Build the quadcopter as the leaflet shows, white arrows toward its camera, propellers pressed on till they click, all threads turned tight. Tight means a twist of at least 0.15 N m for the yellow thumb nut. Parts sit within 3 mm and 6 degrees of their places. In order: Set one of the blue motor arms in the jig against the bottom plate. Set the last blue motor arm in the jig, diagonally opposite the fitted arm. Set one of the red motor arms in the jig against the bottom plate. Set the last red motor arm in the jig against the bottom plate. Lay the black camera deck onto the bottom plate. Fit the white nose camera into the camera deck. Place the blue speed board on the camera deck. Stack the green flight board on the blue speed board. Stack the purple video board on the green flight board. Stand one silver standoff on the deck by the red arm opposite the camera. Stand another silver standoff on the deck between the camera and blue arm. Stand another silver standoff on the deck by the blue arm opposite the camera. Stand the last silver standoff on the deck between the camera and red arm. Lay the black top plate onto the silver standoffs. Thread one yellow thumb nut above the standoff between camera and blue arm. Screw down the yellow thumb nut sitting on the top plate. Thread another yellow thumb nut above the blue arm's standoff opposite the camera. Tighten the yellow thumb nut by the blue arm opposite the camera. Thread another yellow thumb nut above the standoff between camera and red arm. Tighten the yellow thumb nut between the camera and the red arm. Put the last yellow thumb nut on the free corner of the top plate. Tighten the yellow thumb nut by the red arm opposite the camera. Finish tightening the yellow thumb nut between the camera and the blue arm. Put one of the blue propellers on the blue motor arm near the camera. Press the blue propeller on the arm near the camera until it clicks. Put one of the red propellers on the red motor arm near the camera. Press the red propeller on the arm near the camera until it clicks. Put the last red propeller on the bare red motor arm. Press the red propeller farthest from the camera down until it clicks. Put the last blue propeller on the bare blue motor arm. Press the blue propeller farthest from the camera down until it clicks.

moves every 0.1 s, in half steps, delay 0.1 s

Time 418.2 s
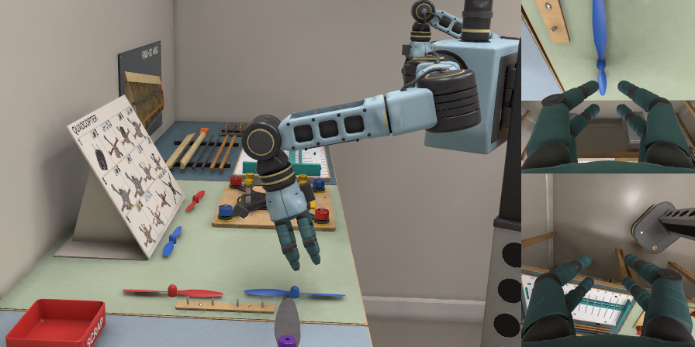C515 R616568758500600500521500402042t519471631i519529631m481529631r481471631e683546742 L518615519534594499504499600024t519520631i519480631m481480631r481520631e573544517

hold
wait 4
L501500501
hold
L503500503
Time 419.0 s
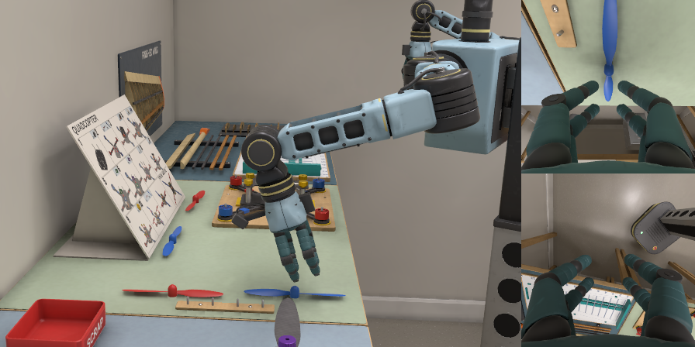C515 R616568758500600500521500402042t519471631i519529631m481529631r481471631e683546742 L518617518534594499504500600024t519520631i519480631m481480631r481520631e573544517

hold
hold
hold
L501512499
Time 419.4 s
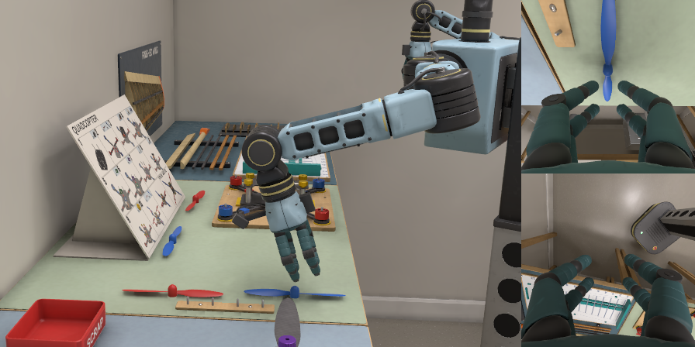C515 R616568758500600500521500402042t519471631i519529631m481529631r481471631e683546742 L518617519534594499504500600024t519520631i519480631m481480631r481520631e573544517

L503524497499500499500
L503536497
L503542500
L501536499
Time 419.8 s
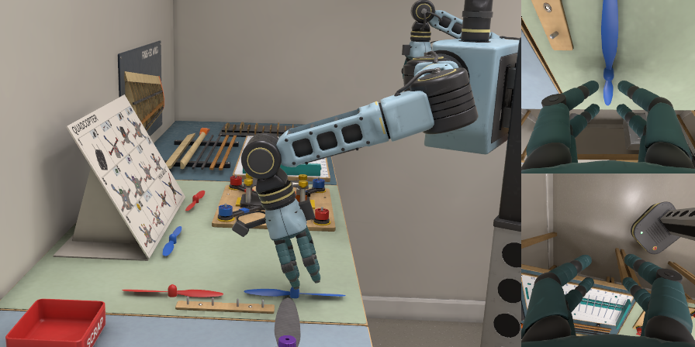C515 R616568758500600500521500402042t519471631i519529631m481529631r481471631e683546742 L519623518534594498504500600024t519520631i519480631m481480631r481520631e571544517

L503528500
L501516499
hold
hold
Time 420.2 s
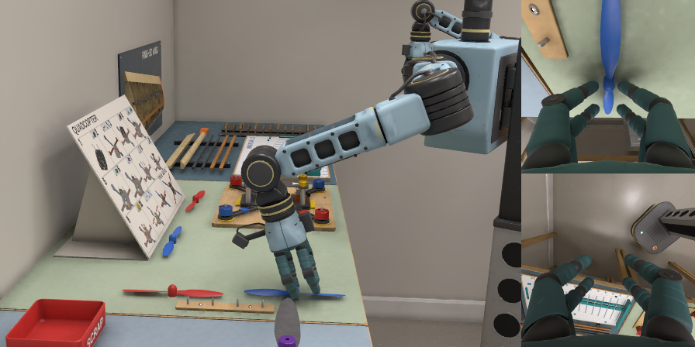C515 R616568758500600500521500402042t519471631i519529631m481529631r481471631e683546742 L519626518534594498504500600024t519520631i519480631m481480631r481520631e570545517

L501500501
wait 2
Lt500495500i500505500m500510500r500490500
hold
Lt500495500i500505500m500505500r500495500
Lt500495500i500505500m500504500r500496500
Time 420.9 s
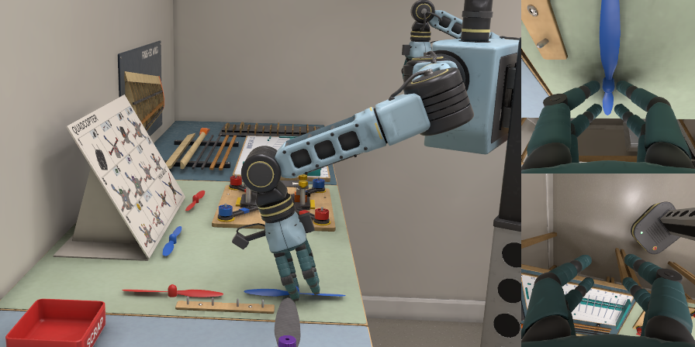C515 R616568758500600500521500402042t519471631i519529631m481529631r481471631e683546742 L519626518534594498504500600016t519516631i519484631m481487631r481513631e570545517

Lt500495500i500505500
Lt500493497i500510496m500510496r500490496
Lt500487494i500520490m500519490r500480490
Lt500484491i500526485m500523486r500476486
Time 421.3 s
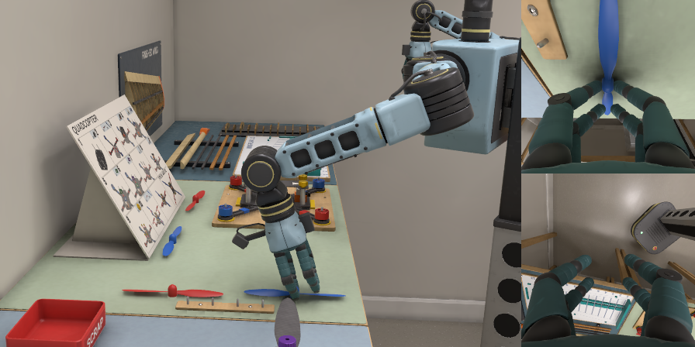C515 R616568758500600500521500402042t519471631i519529631m481529631r481471631e683546742 L519626518534594498504500600011t519513631i519486631m481492630r481508630e570545517

Lt500486493i500524488m500518490r500482490
Lt500484492i500526486m500519489r500480488
Lm500520488
Li500526485
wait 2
L501486507500502500500e506504497
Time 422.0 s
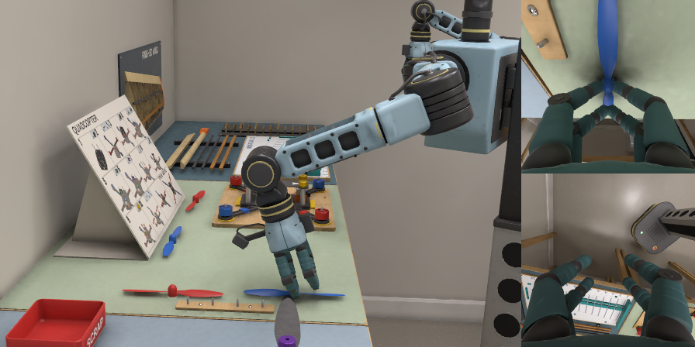C515 R616568758500600500521500402042t519471631i519529631m481529631r481471631e683546742 L519626518534594498504500600009t519512630i519487630m481495628r481505628e570545517

L498472521500508500500e510504499
L494462561500524500500
L488460602500542500500
L484462641500558500500
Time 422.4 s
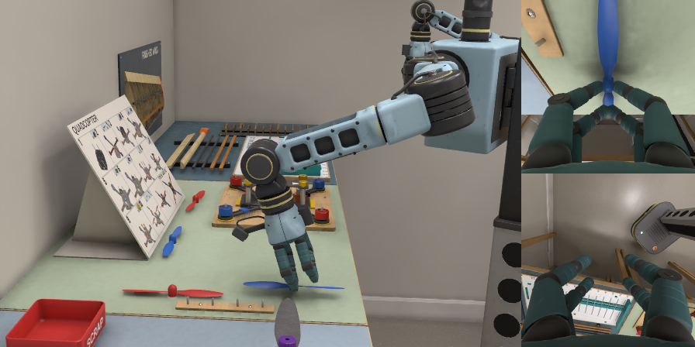C515 R616568758500600500521500402042t519471631i519529631m481529631r481471631e683546742 L518622524534594496512500599009t519512630i519487630m481495628r481505628e570545517

L482464662500566500500
L482466673500568500500e419506522
L482468676501570499500e403512534
L485470676501572499500e388514548
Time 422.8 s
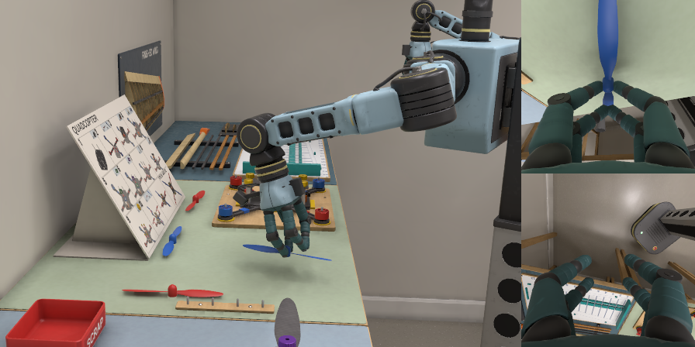C515 R616568758500600500521500402042t519471631i519529631m481529631r481471631e683546742 L515616550530594483547501588009t519512630i519487630m481495628r481505628e558545520

L486470675501572499500
L495468675501572499500
L500468675501572499500
L510468677501572499500
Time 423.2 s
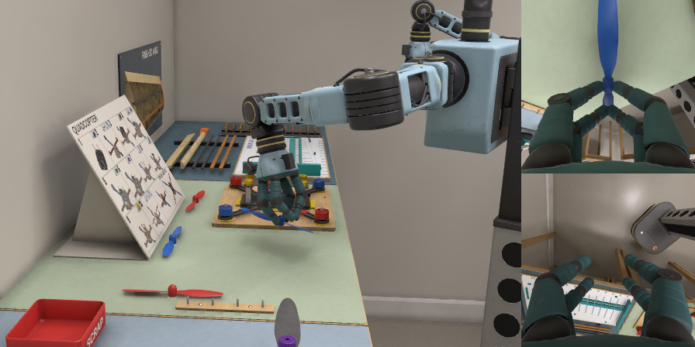C515 R616568758500600500521500402042t519471631i519529631m481529631r481471631e683546742 L512611579521594472579501561009t519512630i519487630m481495628r481505628e538547532

L517468676501572499500
L526468676503574500500e398494643
L533468675503574500500
L540468674503574500500e429482663
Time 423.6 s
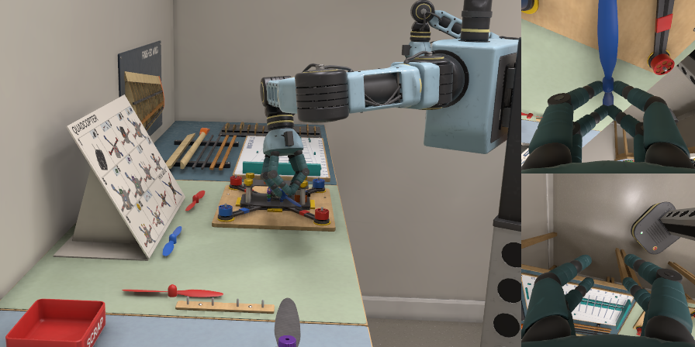C515 R616568758500600500521500402042t519471631i519529631m481529631r481471631e683546742 L514606608508594466597501524009t519512630i519487630m481495628r481505628e520546555

L549468671501572499500e450456674
L554470669501572499500e469446677
L557470666501572499500e492438678
L557468666501572499500e512444673
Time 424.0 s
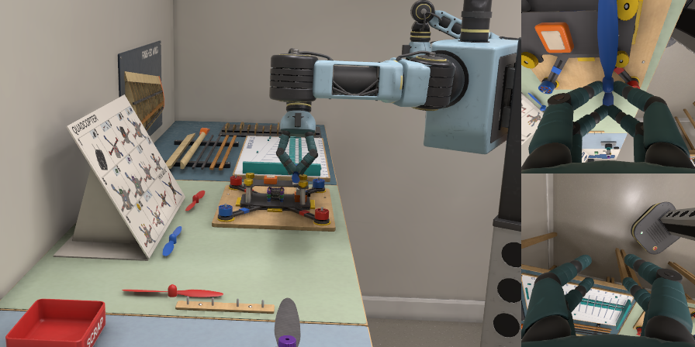C515 R616569758500600500521500402042t519471631i519529631m481529631r481471631e683546742 L522601636494594465598500482009t519512630i519487630m481495628r481505628e513539584

L557472663503570500500e529460668
L553490653503566500500e539480653
L550512637503560500500
L538550602503546500500
